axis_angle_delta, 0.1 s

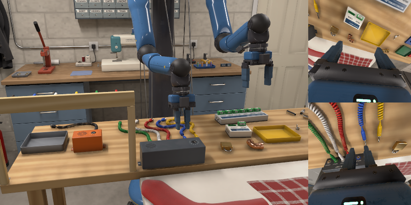R 592 -186 74, 26 -4 -96, 16 99 0, 26. L 627 110 227, 14 0 -99, 0 100 0, 94. Base. Camera 1419 -595 498, -89 31 -34, 33 94 0

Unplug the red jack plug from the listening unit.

right position: 2.2 -3.8 -0.3; rotation: -0.16 -0.99 -0.01 3.0
left position: 0.1 0.0 -0.1; rotation: 0.66 0.75 0.02 0.1
base: 0.0 0.0 0.0
